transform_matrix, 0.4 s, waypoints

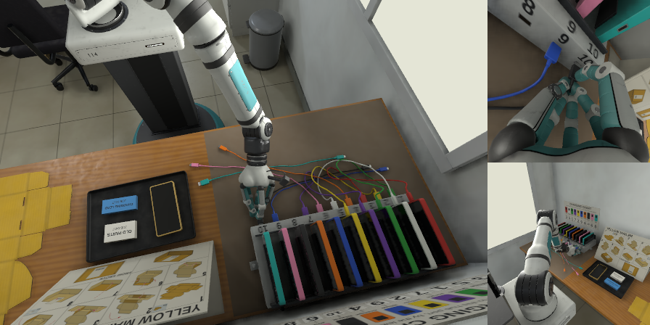R 674 341 843, 80 -17 -58, -25 -97 -7, 1, tips 0 -9 151, 28 -9 143, 6 -2 146, 3 9 149, -4 1 149. Base. Camera 822 288 1599, -38 6 -92, 19 98 -2
matrix: 0.546 -0.253 0.799 0.674 -0.198 -0.965 -0.170 0.341 0.814 -0.066 -0.577 0.843; gripper: 0.001; thumb: 0.000 -0.009 0.151; index: 0.028 -0.009 0.143; middle: 0.006 -0.002 0.146; ring: 0.003 0.009 0.149; little: -0.004 0.001 0.149
base: 0.000 0.000 0.000

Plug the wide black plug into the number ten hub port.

matrix: 0.543 -0.250 0.802 0.680 -0.196 -0.966 -0.168 0.342 0.816 -0.066 -0.574 0.844; gripper: 0.000; thumb: 0.000 0.006 0.144; index: 0.032 -0.011 0.144; middle: -0.003 -0.005 0.142; ring: 0.006 -0.009 0.141; little: 0.010 0.003 0.141
